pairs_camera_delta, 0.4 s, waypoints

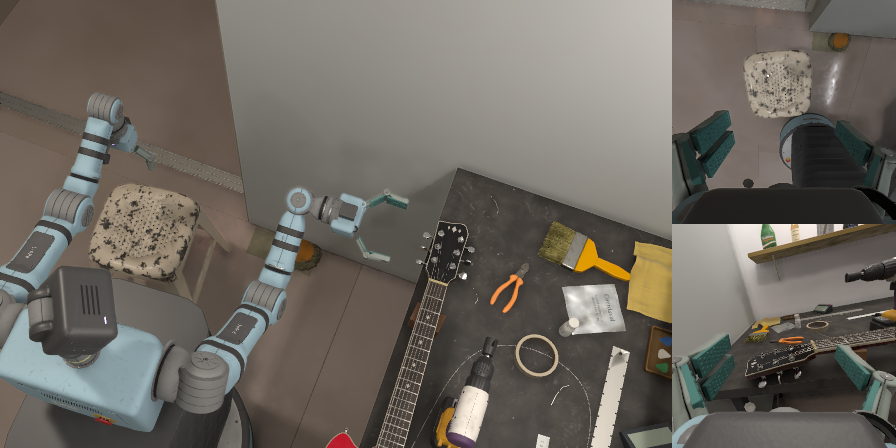R 139 18 1606, 95 30 -10, -32 92 -24, 120. L -523 -158 1823, -4 43 90, 96 27 -8, 120. Camera 2397, 4 -43 -90

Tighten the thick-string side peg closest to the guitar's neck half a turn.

R: position x=-2 y=+21 z=+44 | L: position x=-2 y=+21 z=+45
